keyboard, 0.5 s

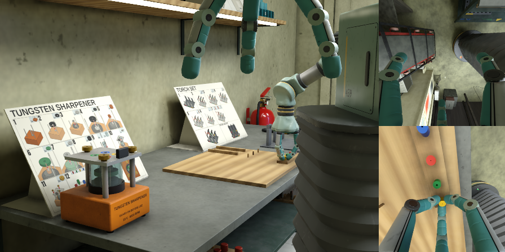R 342 360 1548, 0 100 0, 30 0 -95, 9, tips 0 -12 146, 12 7 146, -11 6 147. L 74 10 491, 0 100 0, 2 0 100, 142, tips 0 82 147, 71 -41 147, -71 -41 147. Base. Camera 397, 0 16 99, 100 0 0

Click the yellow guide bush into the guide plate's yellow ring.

R> r15 x9
